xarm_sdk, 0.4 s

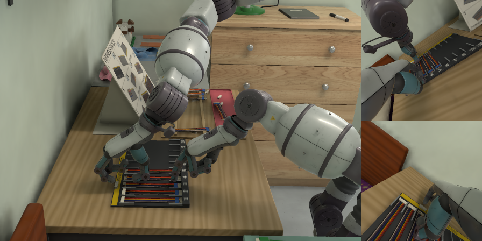R 730 184 17, 0 1 -100, 100 10 0, 26, tips 24 26 133, 25 90 135, 9 54 92. L 516 198 37, -2 1 -100, -100 -3 2, 0, tips 44 -96 117, 40 -136 150, 7 -50 81. Base. Camera 594 1237 697, -1 -91 -42, -100 0 3
right.set_servo_cartesian([729.7, 183.5, 17.4, 179.8, -0.4, 95.6])
right.set_gripper_position(184)
right.move_thumb(24.2, 26.0, 133.1)
right.move_index(24.6, 90.3, 135.4)
right.move_middle(9.0, 54.1, 92.2)
left.set_servo_cartesian([516.1, 198.3, 36.7, 179.0, 0.7, -88.4])
left.set_gripper_position(0)
left.move_thumb(43.9, -95.8, 117.0)
left.move_index(39.8, -135.5, 150.0)
left.move_middle(7.2, -49.7, 80.5)
base.move(0.0, 0.0, 0.0)

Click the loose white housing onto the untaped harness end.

right.set_servo_cartesian([728.5, 181.1, 17.9, 180.2, -0.3, 95.5])
right.set_gripper_position(186)
right.move_thumb(24.2, 25.6, 133.6)
right.move_index(24.5, 89.6, 135.3)
right.move_middle(9.0, 54.0, 92.0)
left.set_servo_cartesian([516.2, 198.8, 36.7, 179.0, 0.7, -88.4])
left.move_thumb(43.8, -96.0, 116.8)
left.move_index(39.7, -135.6, 149.9)
left.move_middle(7.3, -49.8, 80.4)
base.move(-0.1, 0.0, 0.0)
